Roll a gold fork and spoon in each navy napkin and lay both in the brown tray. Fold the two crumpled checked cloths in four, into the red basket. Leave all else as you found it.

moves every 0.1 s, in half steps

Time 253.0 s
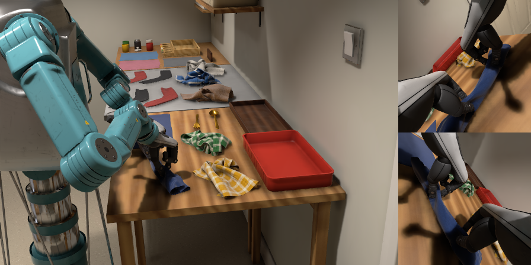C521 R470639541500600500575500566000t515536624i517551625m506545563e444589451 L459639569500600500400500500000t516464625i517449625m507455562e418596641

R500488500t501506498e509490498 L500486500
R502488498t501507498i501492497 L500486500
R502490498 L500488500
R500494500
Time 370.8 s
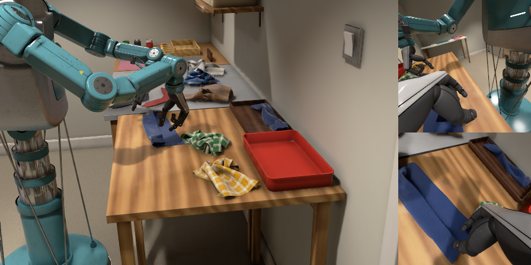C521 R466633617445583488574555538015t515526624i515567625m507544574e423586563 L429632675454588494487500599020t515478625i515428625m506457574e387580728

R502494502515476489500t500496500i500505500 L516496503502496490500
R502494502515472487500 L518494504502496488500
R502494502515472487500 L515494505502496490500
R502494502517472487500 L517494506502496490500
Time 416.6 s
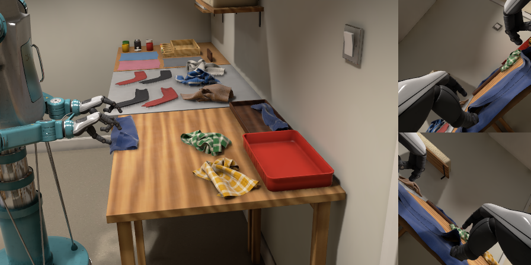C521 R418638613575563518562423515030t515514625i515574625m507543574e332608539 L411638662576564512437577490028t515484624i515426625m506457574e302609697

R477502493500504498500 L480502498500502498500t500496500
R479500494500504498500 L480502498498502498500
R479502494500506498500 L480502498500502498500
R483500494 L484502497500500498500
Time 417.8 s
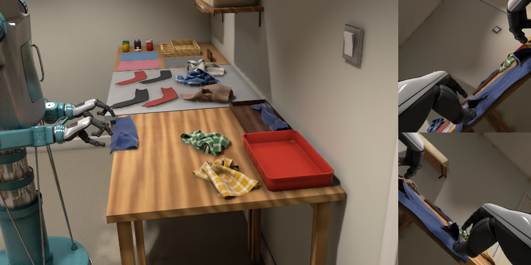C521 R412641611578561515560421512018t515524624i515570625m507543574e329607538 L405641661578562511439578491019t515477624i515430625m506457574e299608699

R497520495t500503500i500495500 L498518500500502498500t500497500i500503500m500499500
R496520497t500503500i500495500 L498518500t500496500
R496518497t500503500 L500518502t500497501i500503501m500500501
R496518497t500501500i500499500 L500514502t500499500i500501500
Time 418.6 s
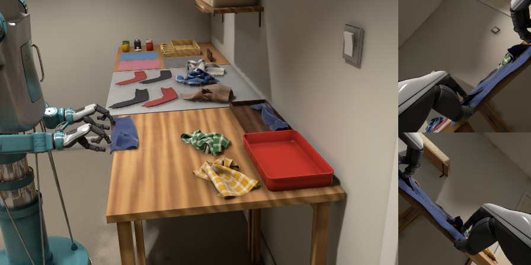C521 R411646610578561515560421512008t515529624i515562625m506543574e330608539 L405646661578561510439579492006t516469624i516438625m506456574e301609699

R500500500500500498500t500497500i500505500 Lt501488496i502512496m500500498
R498504498502502492500t500496501 L498504502502498492500t500495498i500505498
R498508498503502486500 L496508501503498486500t499507501i499494501m500500501
R498508498504500482500 L498510500502500482500t499514503i498486503m500500502
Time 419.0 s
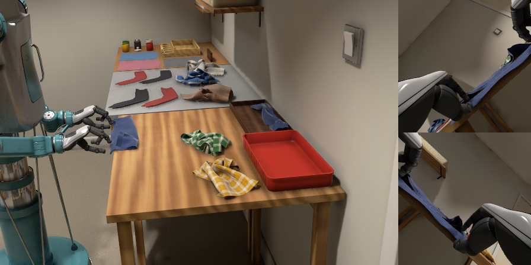C521 R411647609581557515556418510014t515526624i516567625m506543575e331608540 L404646661581557512443582492000t516462622i517444622m506456572e303609699

R498506500504500482500t500499500 L498510500502500482500t499513503m500500502
R498508500504500482500 L496510499504500482500i499492502
R498508500504500482500 L496508499504500482500
hold
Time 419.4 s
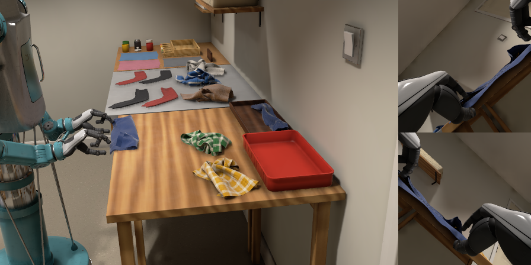C521 R411648609588544517543410508015t515526624i516568625m506543575e335610542 L404648661589544513456590494016t515475624i515432625m506456574e307610698

hold
R500500500500500500500
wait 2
R504500501 L504500501
R508500502 L508500502
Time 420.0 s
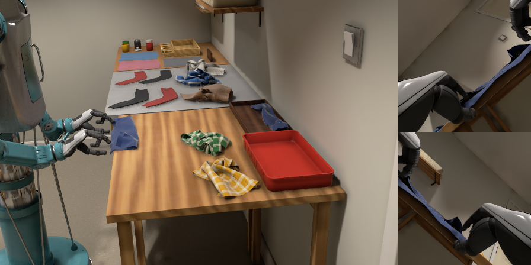C521 R411648609588544517543410508015t515526624i516568625m506543575e336610543 L404648661589544513456590494016t515475625i515432626m506456574e308611698

R512500501 L512500502498500498500
R512500501 L512500502
R512500502 L510500502500500500500
R510500502 L509500504
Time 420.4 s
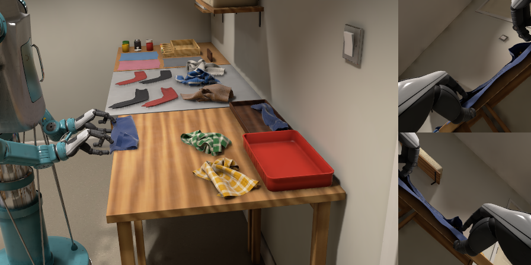C521 R414648610588544517543410508015t515526624i516568625m506543575e337610543 L406648662589544513457590494016t515475625i515432626m506456574e309611698

R510500502498500500500 L510498502
R510500502 L510498502
R508496502 L508496502
R506492501 L504492501
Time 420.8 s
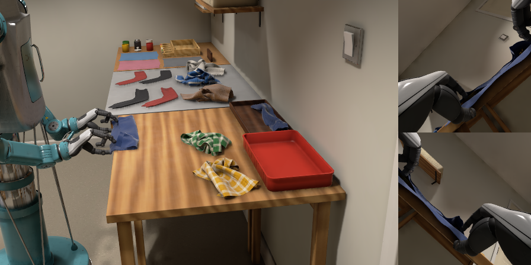C521 R416648610588544517543410509015t515526624i516568625m506543575e338611544 L408647662589544513457590494016t515475625i515432626m506456574e310611698

R504490501 L500490500
R500490500 L498490500
R498490500 L498490500
R498490500 L498490500
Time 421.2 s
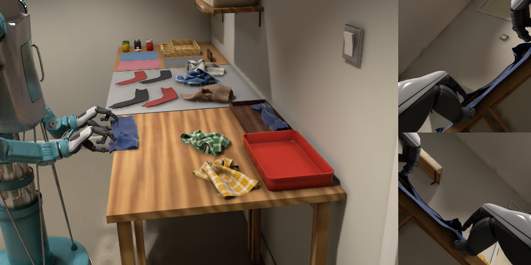C521 R416645610588544517543410509015t515526624i516568625m506543575e338610543 L408645662589544513456590494016t515475625i515432626m506456574e309611699

R498490500 L498490500
R498490500 L498492500
L498494500
R500496500
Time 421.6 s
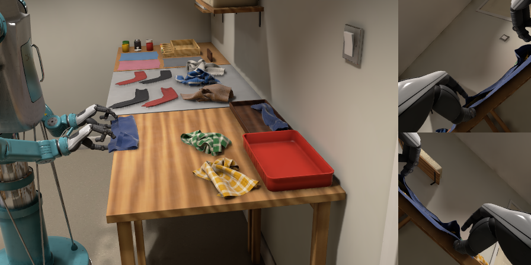C521 R416644610588544517543410509015t515526624i516568625m506543575e337610542 L408644662589544513457590494016t515475625i515432626m506456574e308610699

R500498500
hold
Rt500503500i500498500 Lt500496500i500503500
R500502500t500506500i500496500 L500502500t500493500i500505500
R500504500 L498504500i500506500
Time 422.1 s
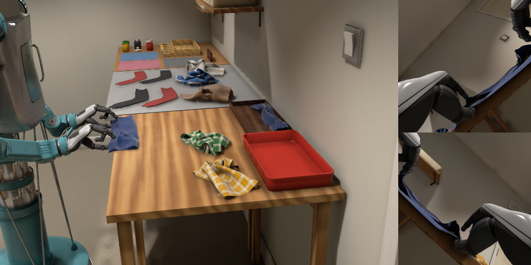C521 R416644610588544517543410509012t515528624i516566625m506543575e337610542 L408644662589544513457590494012t515472625i515434626m506456574e308610699

R500504500t500505500i500496500 L498504500t500495500i500506500
R498504500t500505500i500496500 L498504500t500495500i500506500
R498504500t500504500i500496500 L498504500t500495500i501506500
R498504500t500504500i500496500 L498506500t500495500i501506500
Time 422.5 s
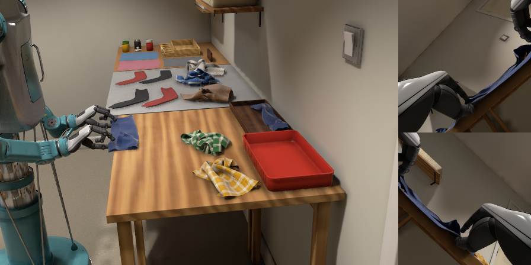C521 R415645610588544517543410509004t516534625i516561625m506543575e337610542 L407645662589544513457590494002t515466625i516441626m506456574e308610699

R498506500t499505500i500495500 L498506500t500495500i501506500
Ri500495500 L498504500t500495500i501506500
R500502500t500505500i501495500 Lt500495500i501506499
Rt500505500i500495500 Lt500495500i501506499
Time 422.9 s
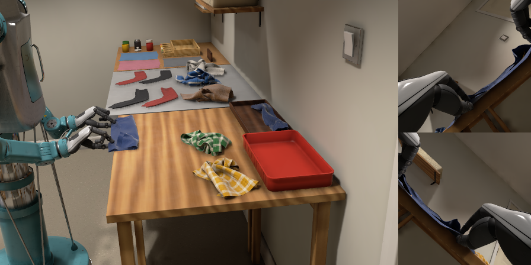C521 R415645610588544517543410509000t515538625i516557626m506543575e337610542 L407645662589544513457590494000t515461625i517446626m506456574e309611699

Rt500505500i500495500 Lt500493499i501507498
Rt500506500i501495500 Lt500492499
Ri501493498 Lt500495498i500505498
Ri501495499 Lt501490497i501510497m500500499
